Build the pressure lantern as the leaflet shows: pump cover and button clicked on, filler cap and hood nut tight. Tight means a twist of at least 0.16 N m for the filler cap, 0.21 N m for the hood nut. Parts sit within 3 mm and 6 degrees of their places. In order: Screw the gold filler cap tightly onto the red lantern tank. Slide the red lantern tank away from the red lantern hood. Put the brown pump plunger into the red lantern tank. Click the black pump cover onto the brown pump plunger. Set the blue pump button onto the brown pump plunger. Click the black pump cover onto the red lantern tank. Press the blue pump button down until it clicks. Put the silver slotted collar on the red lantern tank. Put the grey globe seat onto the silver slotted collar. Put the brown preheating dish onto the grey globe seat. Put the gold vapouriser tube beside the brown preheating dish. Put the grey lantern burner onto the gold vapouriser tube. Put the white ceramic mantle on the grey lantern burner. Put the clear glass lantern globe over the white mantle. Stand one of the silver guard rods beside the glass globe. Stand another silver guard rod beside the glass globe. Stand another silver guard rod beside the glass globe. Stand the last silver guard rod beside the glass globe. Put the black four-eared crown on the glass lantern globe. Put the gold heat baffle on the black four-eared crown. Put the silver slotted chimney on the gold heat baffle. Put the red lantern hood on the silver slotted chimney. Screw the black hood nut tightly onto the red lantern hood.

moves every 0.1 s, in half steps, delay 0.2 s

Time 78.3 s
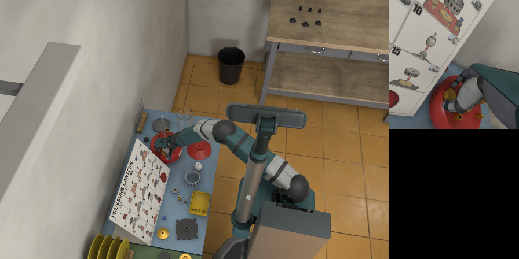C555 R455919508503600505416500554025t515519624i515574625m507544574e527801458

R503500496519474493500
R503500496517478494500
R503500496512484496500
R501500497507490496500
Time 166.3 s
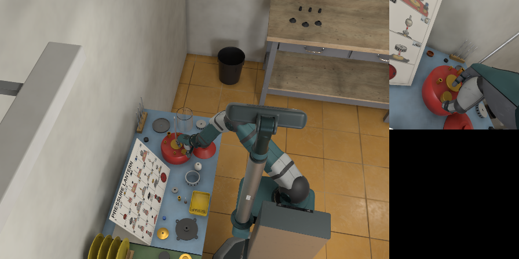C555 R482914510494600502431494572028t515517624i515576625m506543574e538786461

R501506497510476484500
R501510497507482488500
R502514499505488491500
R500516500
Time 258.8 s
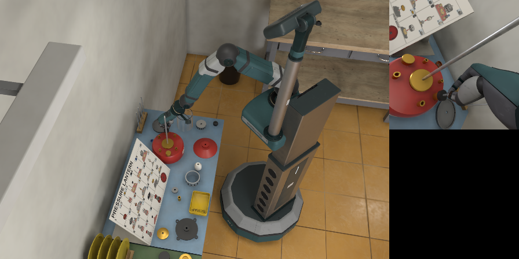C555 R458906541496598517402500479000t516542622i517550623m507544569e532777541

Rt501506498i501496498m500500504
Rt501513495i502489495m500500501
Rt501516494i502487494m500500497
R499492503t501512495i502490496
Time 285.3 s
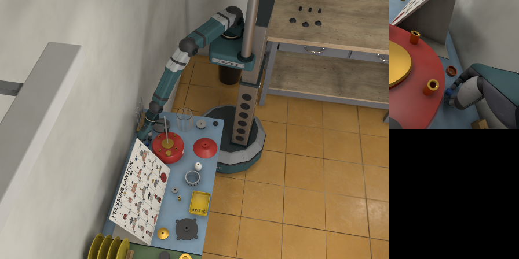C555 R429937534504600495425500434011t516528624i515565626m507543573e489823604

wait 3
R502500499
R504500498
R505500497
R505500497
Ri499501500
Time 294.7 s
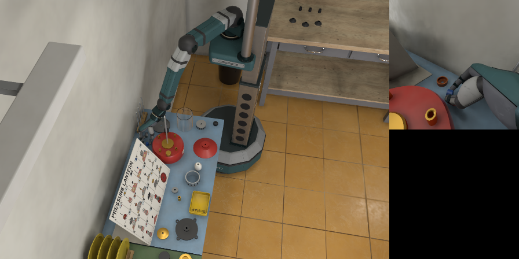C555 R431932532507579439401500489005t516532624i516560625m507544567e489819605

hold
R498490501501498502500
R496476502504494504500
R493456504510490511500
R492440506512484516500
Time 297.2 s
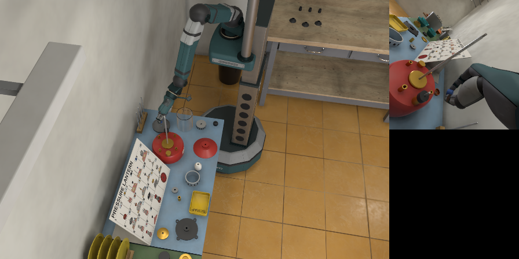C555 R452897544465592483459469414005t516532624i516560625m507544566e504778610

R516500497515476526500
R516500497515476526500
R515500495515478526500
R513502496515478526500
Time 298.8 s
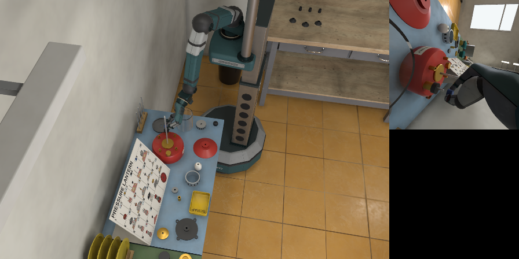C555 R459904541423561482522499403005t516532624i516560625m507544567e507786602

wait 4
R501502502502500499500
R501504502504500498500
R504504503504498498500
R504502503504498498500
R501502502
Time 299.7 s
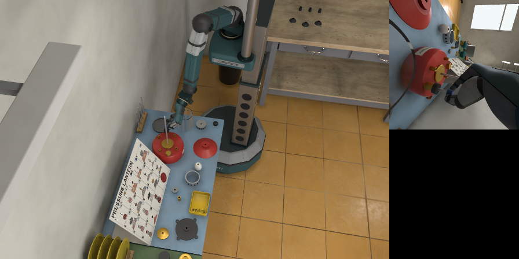C555 R460905541424562483522500403005t516532624i516560625m507544567e507786602

R500504500502500499500
R500506500
R500506500
R501506502
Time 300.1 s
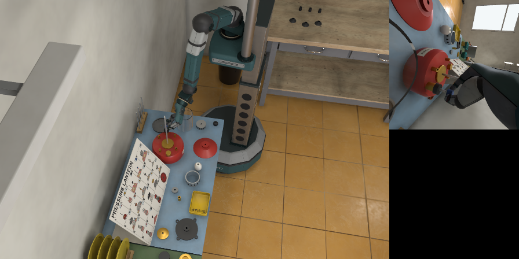C555 R460906541424563484523502403005t516532624i516560625m507544567e507786602

R501508502
R500506500
R500504500
R500502500
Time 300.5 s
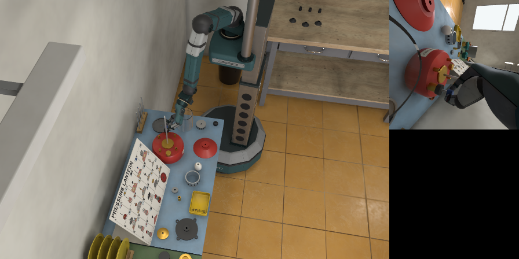C555 R460907542424563484523502403005t516532624i516560625m507544567e506787602

hold
hold
hold
hold
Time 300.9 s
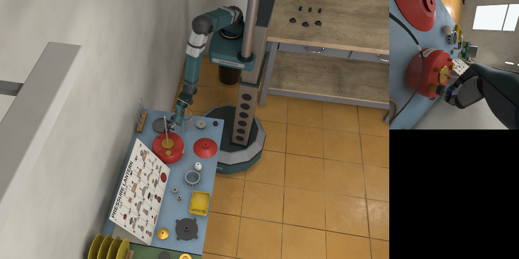C555 R460908541424563484523502403005t516532624i516560625m507544567e506787601

hold
R500502500
hold
R500504500
hold
R501502502
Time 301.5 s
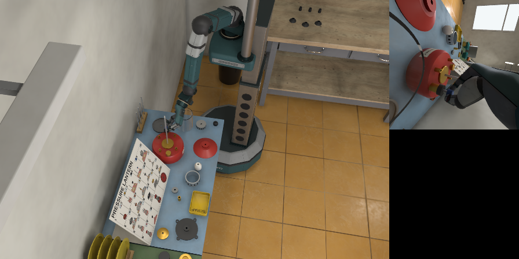C555 R460908541424563484523502403005t516532624i516560625m507544567e506788601

hold
hold
hold
Rt500501500i501498500
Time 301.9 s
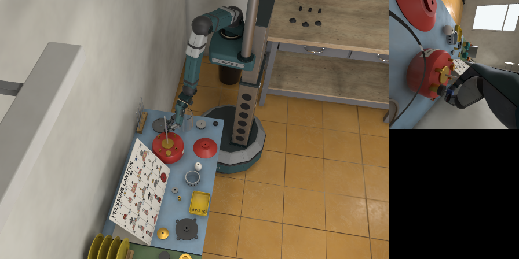C555 R460909541424563484523502403005t516532624i516560625m507544567e506788601

Rt501500500i500499500
Rt500498500i500502500
Rt500496500i499504500
Rt499493500i499508500m500500502
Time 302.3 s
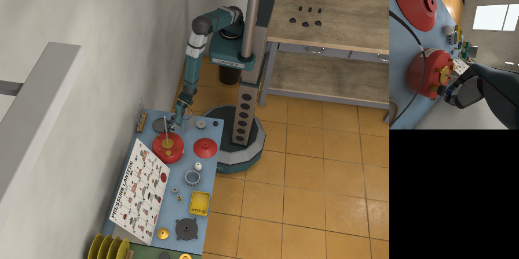C555 R460909541424563484523502403006t516531624i516561626m507544567e506788601

Rt499495500m500501503
Ri500504500m499501504
Rm499501503
hold
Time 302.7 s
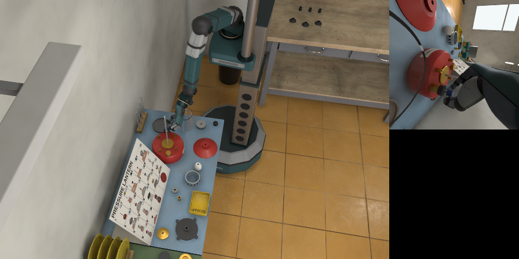C555 R460909541424563484523502403016t516526624i515568626m507544569e506788601

Rm500500502
Rm500500502
hold
Rm500500502
hold
hold
Rm500499501
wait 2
R500490500t500495500i500505499
R500478500
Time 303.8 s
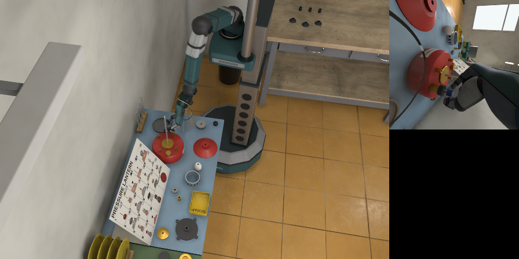C555 R460909541424563484523502403016t515525624i515569626m506543574e506788601

R498466501496504493500i500504500
R499462503493510486500
R500462504489516478500
R501466506488520475500
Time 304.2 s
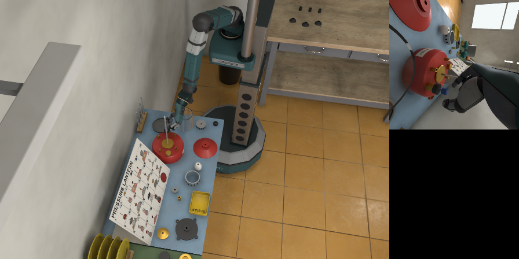C555 R460904541426565484521500402023t515521624i515573625m506543574e507785602

R498470505489522472500
R496476506488522470500
R496482506486524471500
R497484508486524471500
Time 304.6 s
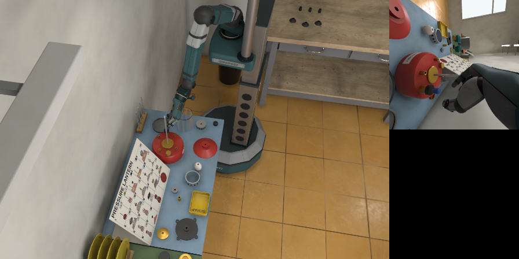C555 R460898543437576488506490401023t515520624i515574625m506543574e508778606

R498488505487524473500
R497488504487524473500
R496492504487524473500
R493494504487524473500
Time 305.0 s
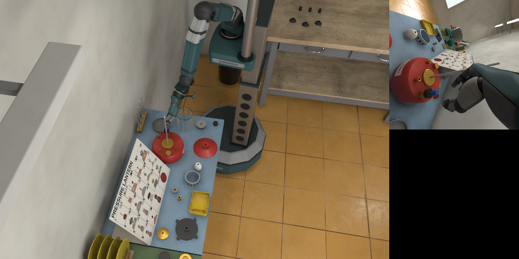C555 R460895544451587489486480403023t515520624i515574625m506543574e509774609

R493496504487524473500
R493496504489524472500
R495498503487524473500
R495500503488526475500
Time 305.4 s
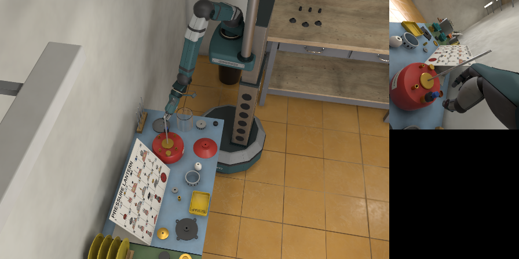C555 R460894544467594488466476409023t515520624i515574625m506543574e508773611

R494500501488526475500
R493500499488526475500
R493500499488526475500
R493502499488526475500
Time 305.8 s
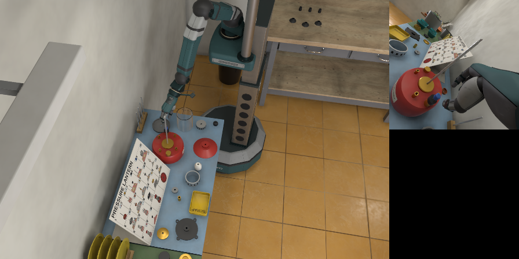C555 R459894544482597484446477419023t515520624i515574625m506543574e507772612

R492502497488526475500
R494504496489526474500
R496506496488526475500
R496510496488526475500
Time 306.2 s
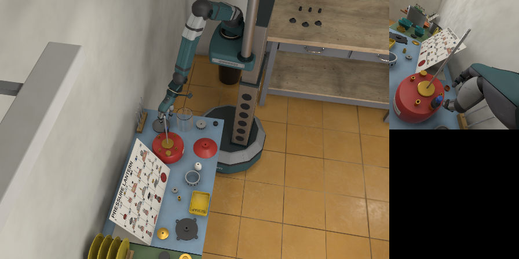C555 R458895544496597477428482433023t515520624i515574625m506543574e506773612

R496516497488526475500
R495522498488526477500
R496528500489526478500
R497532499490522480500
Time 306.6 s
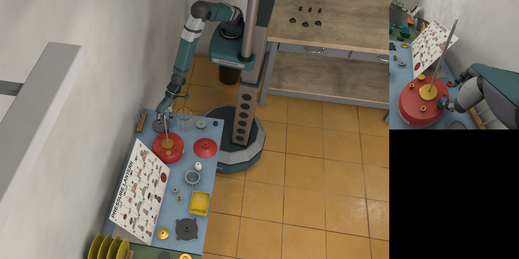C555 R458897542509595469414491449023t515520624i515574625m506543574e505775611

R498528501493516486500
R498518501496510491500
R499508503
hold
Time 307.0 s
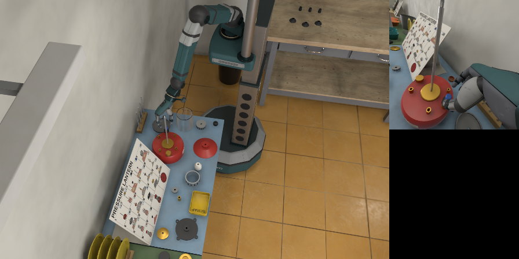C555 R458903542515591462407499462023t515520624i515574625m506543574e503779609

hold
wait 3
R500508500
R500518500
R500528500
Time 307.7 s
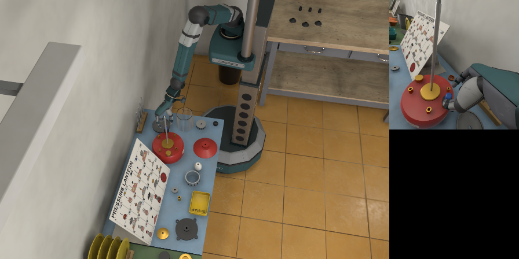C555 R458904542516591461407500463023t515520624i515574625m506543574e502780609

R500534500
R500534500
R501532502
R500522500
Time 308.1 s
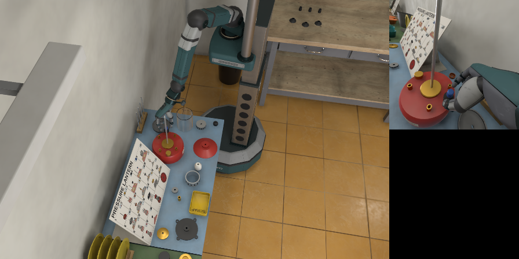C555 R458910542516591461407500463023t515520624i515574625m506543574e501784607

R498514501
hold
hold
hold
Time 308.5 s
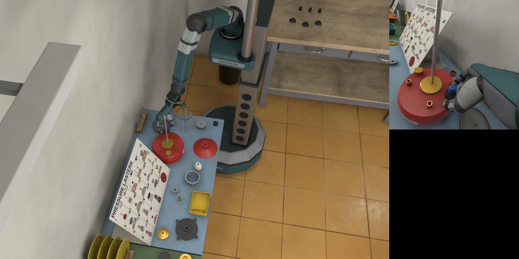C555 R458914542516591461407500463023t515520624i515574625m506543574e500788606

Rt500505500i500495500
hold
Ri500495500
Rt500504500i500494500
hold
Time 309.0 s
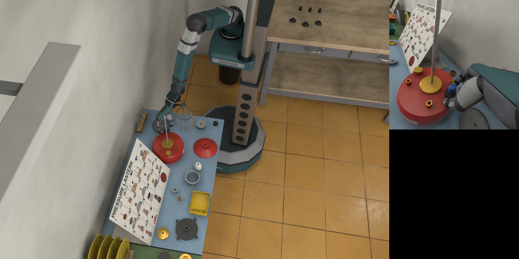C555 R458914542516591461407500463017t515524624i515570626m506543574e499788606

Rt500503500i500494500
Rt500499500i500499499
Rt500508498i501491497m500500499
Rt501517495i502483494m500500497
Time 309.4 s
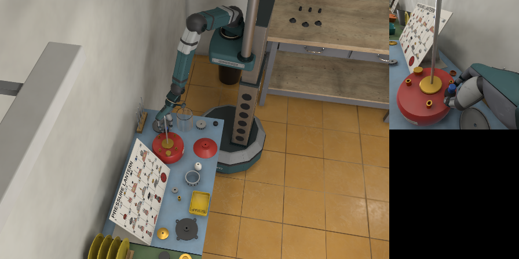C555 R458914542516591461407500463013t516526624i515565626m506543574e499788606

Rt502524492i503478492
Rt502522493m500500497
Rt502522493m500500497
Rm500500497
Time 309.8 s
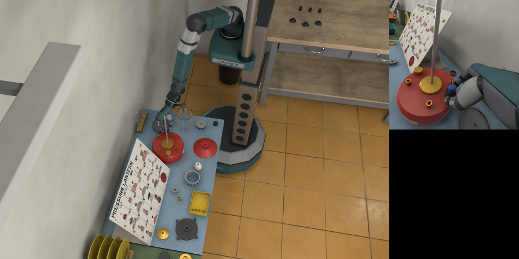C555 R458914542516591461407500463010t516528624i515563625m506543572e499788606

Rm500500497
hold
Rm500500497
R500496500
Rm500500497
R500496500
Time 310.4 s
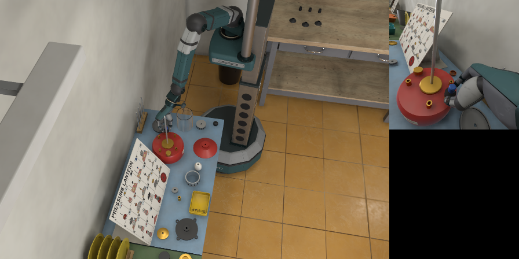C555 R458914542516591461407500463010t516528624i515563625m506543567e499788606

Rm500501498
hold
hold
hold
Rm500501499
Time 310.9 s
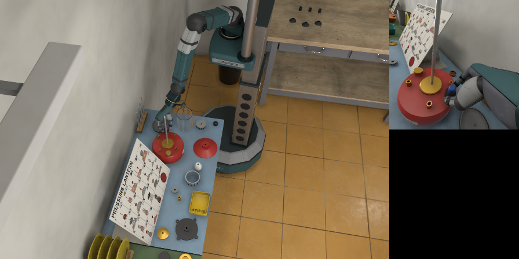C555 R458913542516591461407500463011t516528624i515563625m507545563e500788606

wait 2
R501494502
R501490502
R500494500
R500502500
R500508500
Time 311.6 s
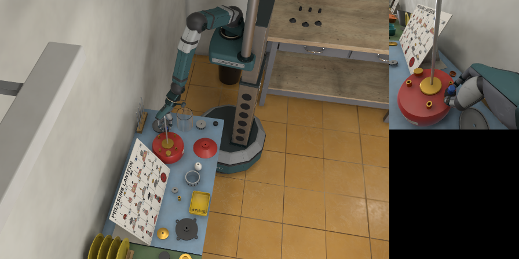C555 R458912542516591461407500463011t516528624i515563625m507545563e500787606

R500510500
R500512500
R500514500
R501514502
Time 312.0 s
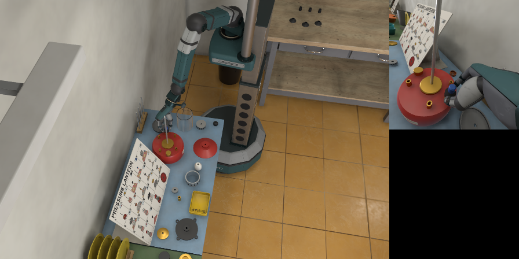C555 R458914542516591461407500463011t516528624i515563625m507545563e500788606

R501516502
R501518502
R501518502
hold
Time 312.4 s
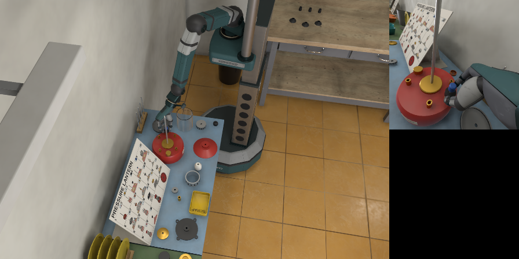C555 R458915542515591461407500463011t516528624i515563625m507545563e499789605

hold
hold
R501508502
R501502502
R501496502
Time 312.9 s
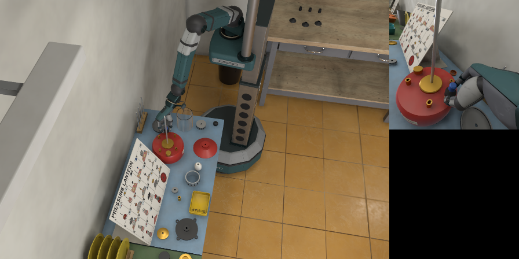C555 R458915542515591460407499463011t516528624i515563625m507545563e499790605

R501492502t500522493
hold
hold
hold
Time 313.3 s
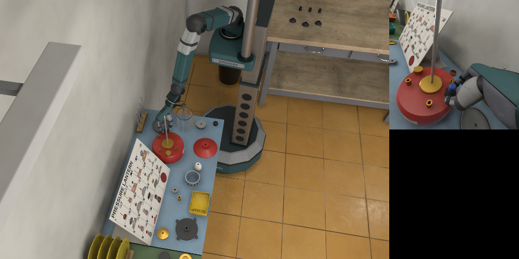C555 R458915542516591461407500463011t515528624i515563625m507545563e499789606

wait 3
Rt500511497i502489497
R500498500t500501500i500499500
Rt500498500i500502500
R503496501t500496500i500504500
R503486501t500493500i500508500m500500502
R501472502i500508500m500498506
R500456500t500496500i500505500m500498507
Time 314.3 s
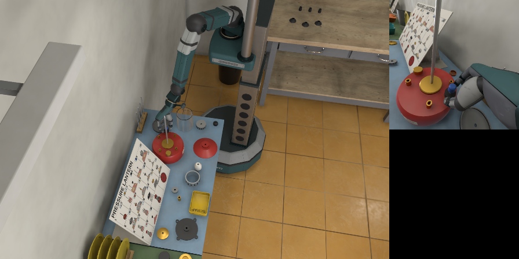C555 R458914542516591461407500463015t515525624i515566625m507545563e499789606

R500446500t500499500m500499508
R502454499500496504500
R502468499501492511500m500500504
R502482499503484516500
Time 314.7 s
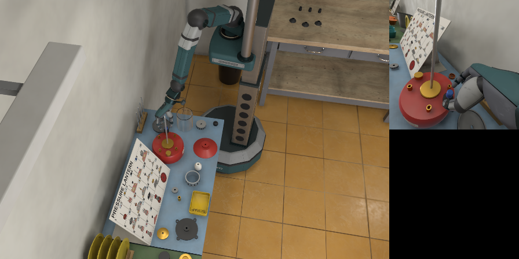C555 R458906542515591461407500463023t515520624i515573625m507543570e501782608

R502490499504480522500
R504492498504476527500
R504494500505474529500
R504494500506476530500
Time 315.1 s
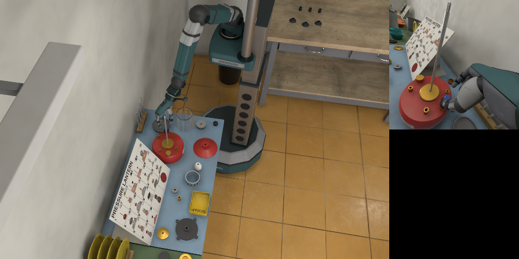C555 R458902542509593464412491454023t515520624i515573625m507543574e503779609

R504496500506476530500
R504498500505480529500
R504498498503482525500
R504498498503488519500
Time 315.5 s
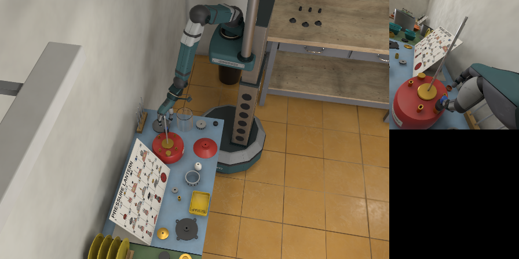C555 R458900542495595468425476439023t515520624i515573625m507543574e503779609

R502498499502492513500
hold
hold
Ri500501500
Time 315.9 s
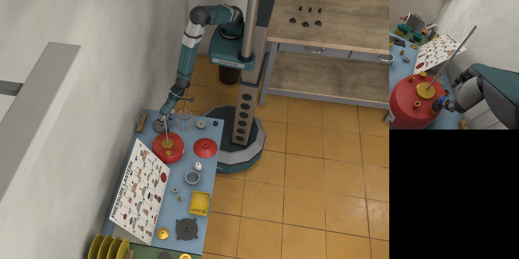C555 R458900542485594469435467431023t515520624i515573625m507543574e504780608

Rt515505501i500508500m499500505
Rt540527493i502534496m498511532
Rt551548477i505558482m497554551
Rt537563461i507554477m498598530
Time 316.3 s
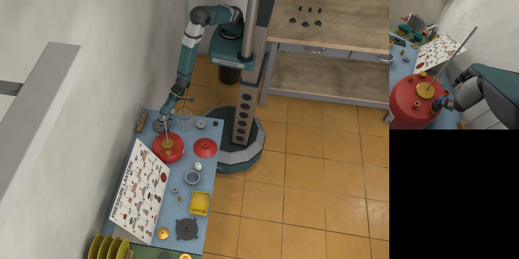C555 R458900542484594469435467431023t523522625i515578625m506543577e504780608

Rt503563454i509537476m500598495
Rt487542469i508516485m501561476
Rt489518487i504504496m501513491
Rt499499501i498489511m500493506
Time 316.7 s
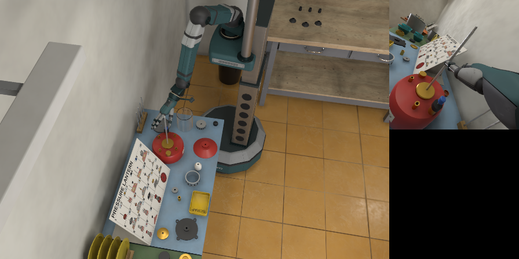C555 R458900542484594469435467431033t568592582i523639602m504641613e504780608

Rt498486510i491458527m499455520
Rt488472513i491428527m500413501
Rt475461508i495422514m502409464
Rt467457496i499448501m503441454
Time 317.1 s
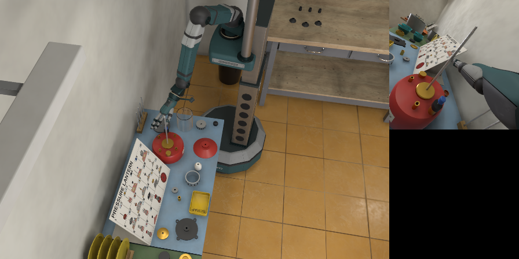C555 R458900542484594469435467431011t558594583i520617619m504621622e504780608

Ri501475497
Rt486483494i500494499
Rt494494498i500497499m500499494
Rt499498499i500497499m500500495
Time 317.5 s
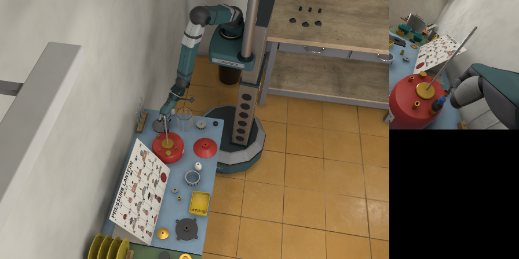C555 R458900542484594469435467431000t526549583i517554626m506544580e504780608

Rt498497499i500496499m500500496
Rm500500498
hold
hold
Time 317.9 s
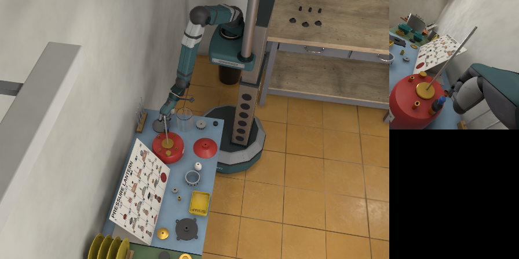C555 R458900542485594469435467431000t523545581i517550625m506543575e504780608

R503508501
R504514503
R504520504
R503522505
R502520504
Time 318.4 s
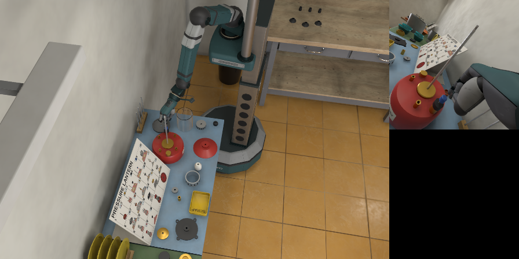C555 R458901542485594469435467431000t522544581i517548625m506543574e503781608

R501512502
R500510500
R500510500
R501512502
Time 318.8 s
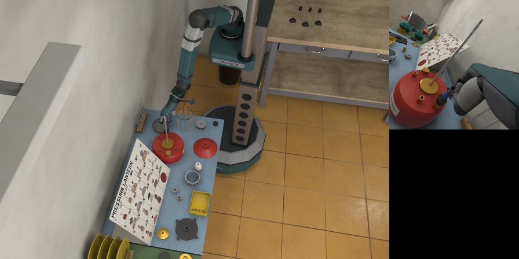C555 R459905543485594469435467431000t522544581i517548625m506543574e502784606

R501512502
hold
Ri500498499
hold
